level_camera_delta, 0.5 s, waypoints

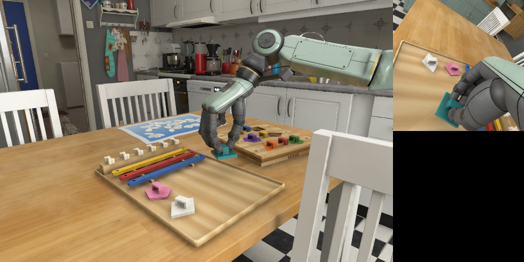R 64 219 626, 0 100 0, -96 0 -28, 11, tips 20 41 148, 31 71 150, 8 71 150, -13 50 69. Camera 321, -1 28 96, 100 2 0

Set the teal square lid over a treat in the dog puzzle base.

R549498610500491499489t501510497i499495498m500495498r500500499
